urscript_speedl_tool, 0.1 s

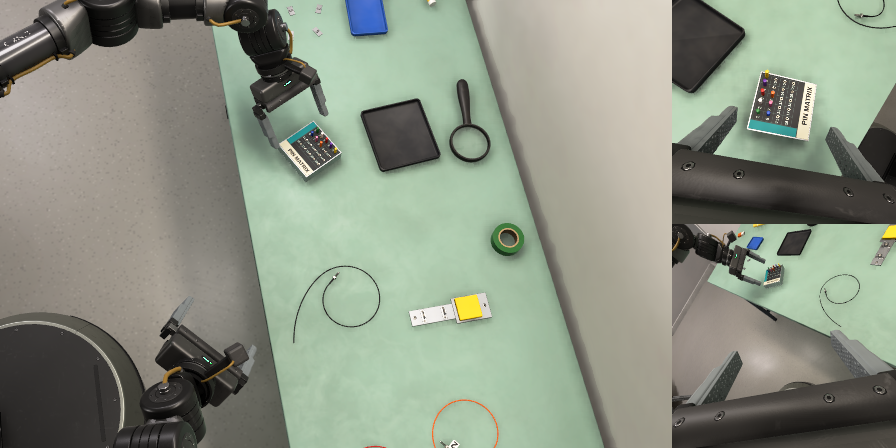R -65 1284 345, 21 65 73, 79 32 -52, 110. L 59 1501 815, 36 82 -45, -77 0 -63, 110. Camera 1566, 8 92 38, 100 -9 0

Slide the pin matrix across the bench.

speedl(in_tool([0.000, 0.000, 0.000, 0.00, 0.00, 0.00]), a=5) # right
rq_move(0) # right
speedl(in_tool([-0.003, -0.009, 0.008, 0.00, 0.00, 0.00]), a=5) # left
rq_move(0) # left
